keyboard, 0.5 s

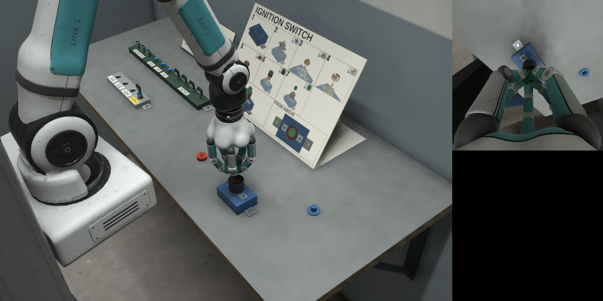R -32 786 853, -1 100 0, 57 1 -82, 9, tips 0 -13 146, 12 -3 145, 6 11 145, -5 11 146, -11 -3 146. Base. Camera 891, -4 65 76, 100 6 0

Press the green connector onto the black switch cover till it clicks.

> d3 f5 s4 z34 middle 0 0 1 ring -1 0 1 little 1 0 -1
